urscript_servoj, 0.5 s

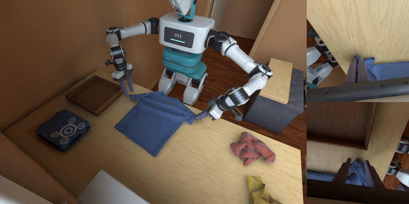R joints 89 31 -83 81 -86 89 -41, 533 -123 37, 0 17 -99, -100 -3 0, 45. L joints 63 62 -55 83 -74 92 -73, 479 316 25, -3 -50 -87, 100 -4 -1, 4. Torso joints 203. Base. Camera 1072 401 690, -59 -38 -71, -54 84 0
servoj([1.5459, 0.5347, -1.4524, 1.4136, -1.5002, 1.5461, -0.7192]) # right
rq_move(166) # right
servoj([1.0963, 1.0881, -0.9519, 1.4558, -1.3001, 1.6012, -1.2825]) # left
rq_move(248) # left
set_torso([0.203])
set_base([0.000, 0.000, 0.0000])

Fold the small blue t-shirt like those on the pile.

servoj([1.6300, 0.5271, -1.4100, 1.3811, -1.4445, 1.6443, -0.7245]) # right
servoj([1.0966, 1.0873, -0.9523, 1.4552, -1.3008, 1.6023, -1.2838]) # left
rq_move(252) # left
